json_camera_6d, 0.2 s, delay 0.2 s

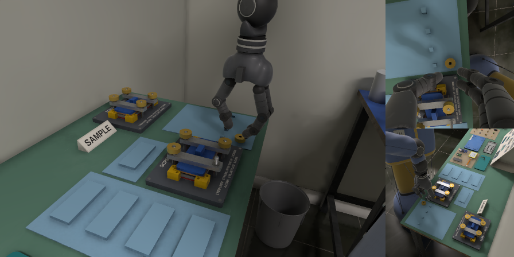R 115 -9 614, -4 87 49, 85 29 -44, 31, tips 0 -28 176, 15 26 178, -15 26 178. Camera 1157, 4 -87 -50
{"arm": {"position": [0.115, -0.009, 0.614], "rotation": [0.528, -0.396, 0.752, 0.849, 0.288, -0.444], "gripper": 0.031, "thumb": [0.000, -0.028, 0.176], "index": [0.015, 0.026, 0.178], "middle": [-0.015, 0.026, 0.178]}}

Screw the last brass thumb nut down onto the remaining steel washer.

{"arm": {"position": [0.124, -0.003, 0.640], "rotation": [0.116, -0.484, 0.868, 0.992, 0.093, -0.081], "gripper": 0.031, "thumb": [0.000, -0.028, 0.176], "index": [0.015, 0.026, 0.178], "middle": [-0.015, 0.026, 0.178]}}
